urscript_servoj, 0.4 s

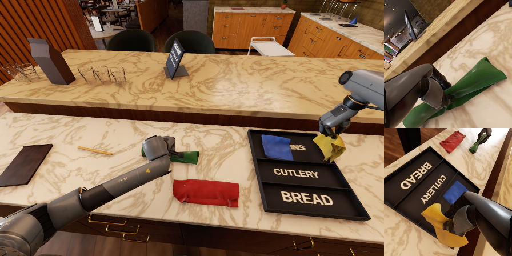R joints 76 65 -86 48 113 -81 -96, 608 -533 170, -1 -48 -88, -2 88 -48, 0, tips 14 37 124, 24 50 125, 6 53 126, -13 48 121. L joints 17 43 -48 111 7 -67 62, 546 150 31, 3 0 -100, -100 -1 -3, 0, tips 16 -35 123, 24 -52 125, 6 -51 124, -13 -51 121. Torso joints 807. Base. Head 6 46. Camera 130 8 644, 69 7 -72, 10 -100 0
servoj([1.3232, 1.1365, -1.5027, 0.8294, 1.9772, -1.4136, -1.6744]) # right
rq_move(255) # right
set_thumb([0.014, 0.037, 0.124]) # right
set_index([0.024, 0.050, 0.125]) # right
set_middle([0.006, 0.053, 0.126]) # right
set_ring([-0.013, 0.048, 0.121]) # right
servoj([0.2991, 0.7453, -0.8320, 1.9338, 0.1249, -1.1696, 1.0797]) # left
rq_move(255) # left
set_thumb([0.016, -0.035, 0.123]) # left
set_index([0.024, -0.052, 0.125]) # left
set_middle([0.006, -0.051, 0.124]) # left
set_ring([-0.013, -0.051, 0.121]) # left
set_torso([0.807])
set_base([0.000, 0.000, 0.0000])
set_head([0.0982, 0.7992])

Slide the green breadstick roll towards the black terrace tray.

set_thumb([0.021, 0.067, 0.110]) # right
set_index([0.022, 0.032, 0.116]) # right
set_middle([0.006, 0.042, 0.119]) # right
set_ring([-0.012, 0.048, 0.121]) # right
servoj([0.2995, 0.7448, -0.8327, 1.9324, 0.1251, -1.1697, 1.0795]) # left
rq_move(168) # left
set_thumb([0.017, -0.021, 0.123]) # left
set_index([0.026, -0.074, 0.124]) # left
set_middle([0.006, -0.070, 0.124]) # left
set_ring([-0.015, -0.072, 0.121]) # left
set_base([0.000, 0.000, -0.0001])
